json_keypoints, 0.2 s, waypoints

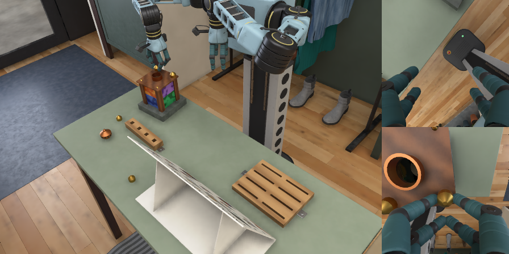R 346 -213 165, -2 0 -100, 1 -100 0, 18, tips 18 -17 130, 19 17 131, -19 6 127, -19 -5 127. L 252 52 251, 0 0 -100, -78 -63 0, 79, tips 19 48 131, 19 -48 131, -19 -48 131, -19 48 131. Base. Camera 988 817 895, -44 -59 -67, -75 66 -10
{"right": {"points": [347.6, -212.5, 284.5, 345.5, -193.8, 164.5, 345.8, -232.0, 164.6], "thumb": [18.2, -17.5, 130.4], "index": [18.6, 16.9, 131.2], "middle": [-18.6, 6.3, 126.9], "ring": [-18.6, -5.3, 127.2]}, "left": {"points": [252.3, 51.4, 371.4, 213.1, 20.6, 251.4, 290.7, 82.8, 251.3], "thumb": [19.0, 47.7, 130.8], "index": [18.6, -47.9, 131.3], "middle": [-18.6, -48.0, 131.1], "ring": [-18.6, 48.0, 130.9]}, "base": [0.0, 0.0, 0.000]}

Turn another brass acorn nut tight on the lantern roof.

{"right": {"points": [351.2, -202.6, 284.9, 356.6, -192.6, 164.9, 342.0, -210.6, 165.0], "thumb": [18.4, -3.2, 124.8], "index": [18.6, -5.5, 121.3], "middle": [-18.6, -2.5, 122.7], "ring": [-18.6, 3.7, 122.9]}, "left": {"points": [252.4, 51.5, 371.1, 213.1, 20.7, 251.2, 290.8, 83.0, 251.1], "thumb": [18.9, 48.0, 130.8], "index": [18.6, -47.6, 131.0], "middle": [-18.6, -48.6, 130.9], "ring": [-18.6, 48.6, 130.6]}}
